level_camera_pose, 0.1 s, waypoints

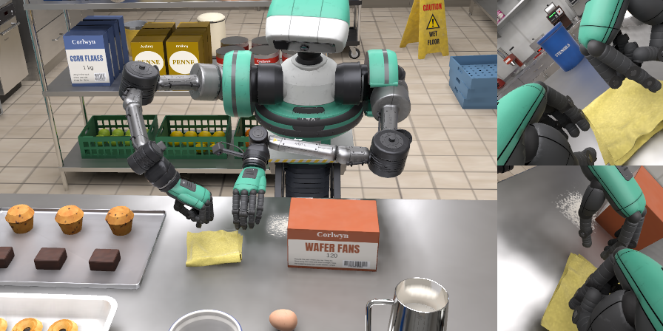R -153 824 1211, -1 100 1, 100 1 1, 0, tips 21 44 80, 17 48 125, 6 44 74, -10 40 66, -23 38 60. L -47 824 1212, -8 92 -39, 17 40 90, 20, tips 15 -29 124, 21 -64 126, 4 -65 126, -13 -64 122, -27 -67 109. Camera 872, -2 48 88, 100 4 0
R462706553499600501600501501000t500500500i500500500m500500500r500500500l500500500 L488706553492592461517540590020t500500500i500500500m500500500r500500500l500500500

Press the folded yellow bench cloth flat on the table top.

R466710556499600500600501500000i499500500 L488711551492591460517541590021l499500500
